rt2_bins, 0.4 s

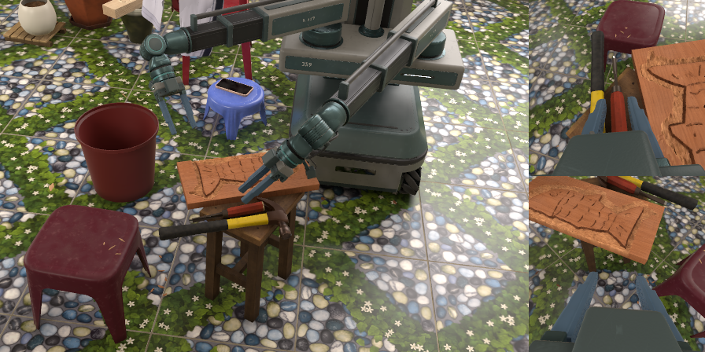R 552 -533 425, 54 46 -71, 65 -76 0, 52. L 795 -323 422, 23 -66 -72, -95 -32 0, 29. Camera 1897 -202 1424, -76 -5 -65, -11 99 5

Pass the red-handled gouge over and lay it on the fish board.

0 128 128 94 127 129 128 88 128 128 94 129 128 128 163
